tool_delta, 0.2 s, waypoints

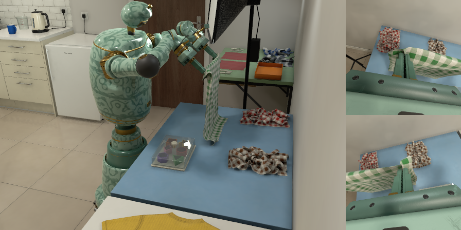R 127 475 1487, 72 66 -24, -31 -1 -95, 1. L 210 473 1732, 73 64 -24, -31 0 -95, 2. Base. Camera 1638, -1 43 90, 100 2 0

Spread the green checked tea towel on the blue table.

R482500499500491500499 L481500499501491501498 B500500500
